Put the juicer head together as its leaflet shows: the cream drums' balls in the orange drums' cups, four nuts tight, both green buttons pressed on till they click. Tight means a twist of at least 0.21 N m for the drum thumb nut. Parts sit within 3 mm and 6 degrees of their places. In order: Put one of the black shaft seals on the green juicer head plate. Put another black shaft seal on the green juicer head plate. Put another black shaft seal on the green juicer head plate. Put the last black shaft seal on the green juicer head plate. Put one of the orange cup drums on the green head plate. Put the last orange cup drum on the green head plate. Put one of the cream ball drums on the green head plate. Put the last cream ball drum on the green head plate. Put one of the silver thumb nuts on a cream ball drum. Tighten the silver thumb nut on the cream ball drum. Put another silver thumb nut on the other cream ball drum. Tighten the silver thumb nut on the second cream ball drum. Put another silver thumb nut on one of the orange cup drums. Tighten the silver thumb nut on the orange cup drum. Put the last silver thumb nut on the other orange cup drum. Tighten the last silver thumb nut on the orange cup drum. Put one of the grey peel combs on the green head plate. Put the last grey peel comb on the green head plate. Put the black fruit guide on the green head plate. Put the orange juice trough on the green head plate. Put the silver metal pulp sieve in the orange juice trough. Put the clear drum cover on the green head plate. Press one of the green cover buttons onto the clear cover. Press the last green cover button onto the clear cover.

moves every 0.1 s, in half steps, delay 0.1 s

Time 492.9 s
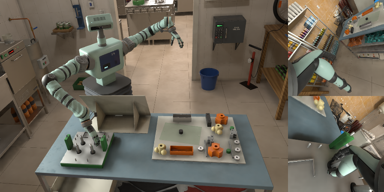C532 R405741514500600500554500416025t513519605i520556605m505557605e339658568 L550670705500600500431500572081t513510603i518411604m503411605e501657780

hold
R498498501
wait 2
Rt501502500i500498500m500499500
Rt500499500i500499500m500499500
Ri500501500m500501500
Rt500498500i500502500m500502500
Rt500498500i500503500m500503500
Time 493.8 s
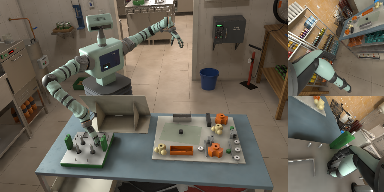C532 R405741514500600500554500416028t513517605i521557606m505558605e339659568 L550670705500600500431500572081t513510603i518411604m503411605e501657780

Rt500497500i500504500m500503500
Rt500494500i500510500m500507500
Rt500495500i499510500
Rt500497500i499509499
Rt500500499
